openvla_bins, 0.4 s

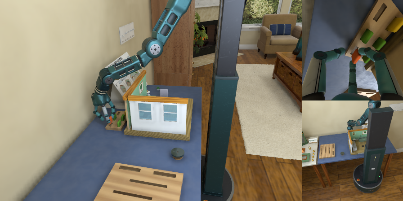R -235 95 1132, 21 89 40, 95 -9 -28, 40, tips 0 -31 152, 23 14 155, -23 13 155. Base. Camera 631, -5 -89 -44

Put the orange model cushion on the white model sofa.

118 84 106 129 171 148 43 128 128 128 128 128 128 128 128 128 128 128 128
